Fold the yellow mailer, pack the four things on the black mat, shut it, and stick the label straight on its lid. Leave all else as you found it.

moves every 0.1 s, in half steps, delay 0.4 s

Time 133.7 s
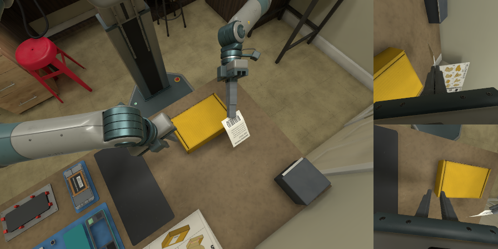C568 R477643287521597514581475553025e378568271 L526637308501544410528414458000e566615442

L434506534e459532504
L468502517e482514501
Le495504498
hold
hold
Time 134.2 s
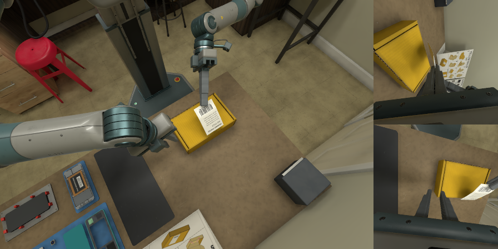C568 R477643287521597514581475553025e378568271 L503638320500544410527414458000e554627445

hold
hold
hold
R499496503
hold
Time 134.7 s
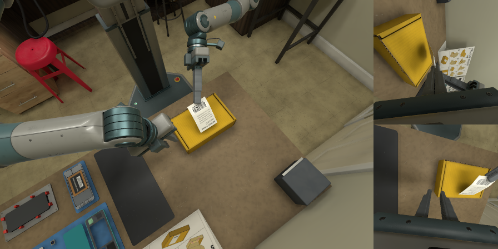C568 R477643287521597514581475553025e378568270 L499638321500544410528414458000e552629446

hold
R499498503 L498510501
L498522501
L498534501
L497538504
L497538504
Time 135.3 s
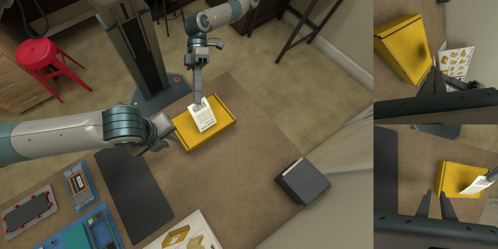C568 R477643287521597514581475553025e378568270 L499638322499544410528414458000e552629446

L498538505
L497538506
L496538509
L494536510
L494536510
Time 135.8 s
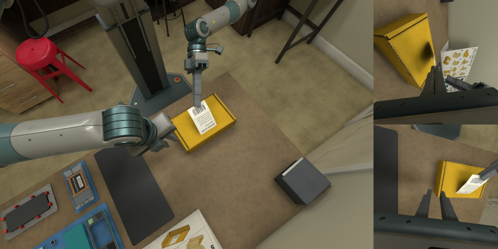C568 R477643288521597514581475553025e378568270 L499644321500544410527414458000e550630448

L492536511
L494534510
L495526507
L498514505500500500510
L497504504500500500509
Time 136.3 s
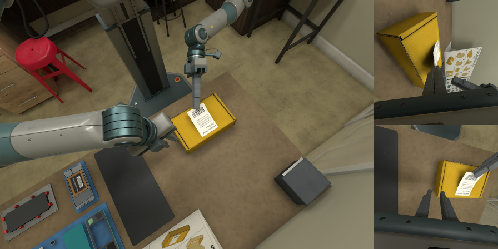C568 R477643288521597514581475553025e378568271 L498652323500544410528414458000e547631452

hold
hold
L500498504
L500492516
R505500504498500501500 L501484531
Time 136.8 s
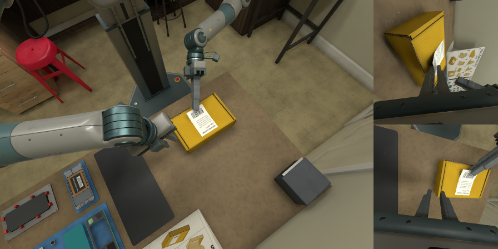C568 R477643288521597514581475553025e378568270 L497656324499544410528414458008e545632454

R535508522495500507500 L501478543
R570518539491500512500 L498478549499500498503
R601528554487500518500 L483492553500500500503e494494540
R614532561485500522500 L470512553500498500489e479504541
R614534562485500522500 L462534544e468512538
